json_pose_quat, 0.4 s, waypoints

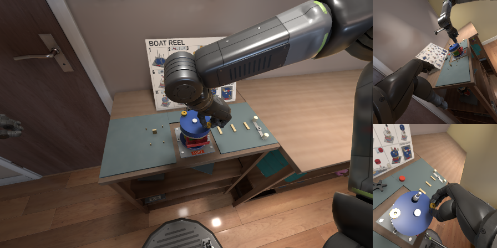R 418 -164 131, 5 1 -100, 14 -99 -1, 10, tips 15 35 124, 24 60 125, 6 59 125, -10 43 56, -22 42 51. L 388 346 186, 21 -45 -87, -37 78 -50, 96, tips 15 12 123, 21 -106 124, 4 -106 125, -13 -107 122, -28 -104 102. Base. Head -13 40. Camera 156 -17 460, 63 -17 -76, -22 -97 4
{"right": {"position": [0.418, -0.164, 0.131], "rotation": [0.005, -0.997, -0.070, -0.025], "gripper": 0.010, "thumb": [0.015, 0.035, 0.124], "index": [0.024, 0.060, 0.125], "middle": [0.006, 0.059, 0.125], "ring": [-0.010, 0.043, 0.056], "little": [-0.022, 0.042, 0.051]}, "left": {"position": [0.388, 0.346, 0.186], "rotation": [0.057, -0.210, 0.943, -0.253], "gripper": 0.096, "thumb": [0.015, 0.012, 0.123], "index": [0.021, -0.106, 0.124], "middle": [0.004, -0.106, 0.125], "ring": [-0.013, -0.107, 0.122], "little": [-0.028, -0.104, 0.102]}, "base": [0.000, 0.000, 0.000], "head": [-0.227, 0.697]}

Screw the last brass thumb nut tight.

{"right": {"position": [0.420, -0.163, 0.131], "rotation": [0.006, -0.999, 0.039, -0.024], "gripper": 0.014, "thumb": [0.014, 0.032, 0.124], "index": [0.024, 0.061, 0.126], "middle": [0.006, 0.060, 0.125], "ring": [-0.010, 0.042, 0.056]}, "left": {"position": [0.388, 0.345, 0.186], "rotation": [0.055, -0.213, 0.943, -0.251]}, "head": [-0.230, 0.697]}
